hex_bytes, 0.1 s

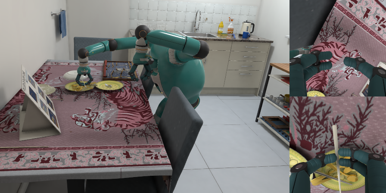R -393 624 1648, -1 100 7, -93 1 -37, 2, tips 0 -10 129, 12 9 130, -12 9 130. L 0 401 1168, 0 100 0, -79 0 -61, 21, tips 0 20 130, 12 -18 130, -12 -18 130. Base. Camera 690, 2 38 92, 100 -6 0

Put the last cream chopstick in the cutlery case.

800800800800800800FFF800800800800800800800800800800800800800800800D43800800800800800800800800800800800800
